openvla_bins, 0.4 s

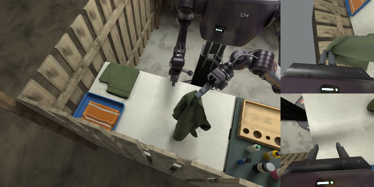R 240 -89 1189, 9 45 89, -35 85 -39, 60. L 245 7 723, -72 67 19, 41 19 89, 7. Base. Camera 1211, -9 -45 -89

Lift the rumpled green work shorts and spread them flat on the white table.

128 128 128 128 128 128 139 102 108 141 134 150 162 15 128 128 128
